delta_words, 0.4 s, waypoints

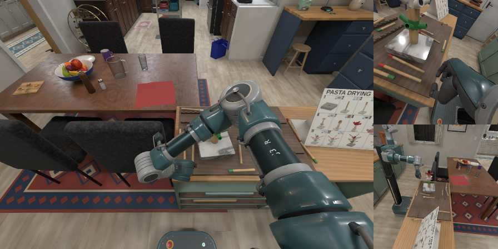R -14 591 255, -1 94 33, 100 1 0, 8, tips 17 31 106, 18 64 108, 6 43 74, -10 40 66, -21 39 60. Base. Head 0 50. Camera 668, 0 77 64, 100 0 0

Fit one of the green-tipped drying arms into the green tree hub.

R right 2 down 30 away 98 ccw 1 open 1t499499500i500500500m500500500r500500500l500500500 B500500500 E499500
